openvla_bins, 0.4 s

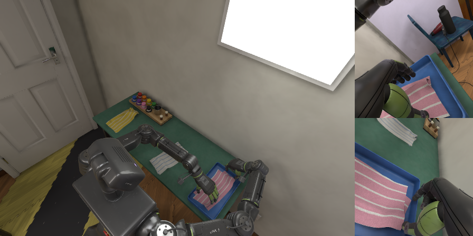R 316 325 1132, -5 69 72, -62 -59 52, 31, tips 14 15 125, 15 78 125, 6 44 74, -10 40 66, -21 39 60. L 150 421 1032, 9 77 63, -75 -37 55, 75, tips 15 -2 124, 21 -92 126, 4 -92 126, -12 -92 122, -28 -93 108. Base. Camera 1076, 5 -69 -72

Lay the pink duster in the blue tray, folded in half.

128 131 131 128 130 131 81 128 128 128 128 128 128 128 128 128 128 128 128 128 128 128 128 128 128 128 128 128 200 128 128 128 128 128 128 128 128 128 128 128 128 128 128 128 128 128 128
